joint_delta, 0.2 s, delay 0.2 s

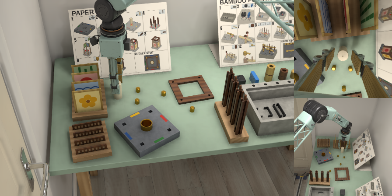R joints 42 54 80 0 47 -27, 719 -610 74, 0 0 -100, -26 -97 0, 59. Torso joints 147. Base. Camera 774 563 1019, -11 -74 -66, -99 16 -1

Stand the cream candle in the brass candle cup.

R500499502500497500462 B500500500
